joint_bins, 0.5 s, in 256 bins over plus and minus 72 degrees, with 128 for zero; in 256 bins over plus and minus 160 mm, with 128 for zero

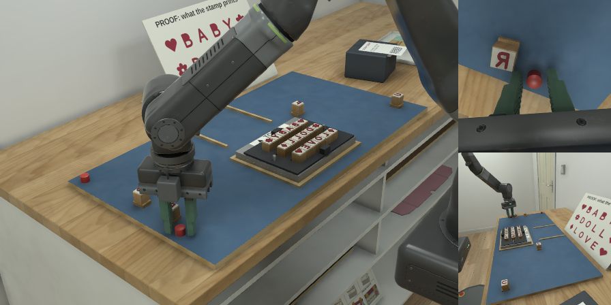R joints -45 46 85 0 49 108, 470 317 27, 0 0 -100, -89 -45 0, 28. Torso joints 459. Camera -111 864 604, 57 -67 -48, -77 -63 -4

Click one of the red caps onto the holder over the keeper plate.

128 128 128 128 128 128 0 128
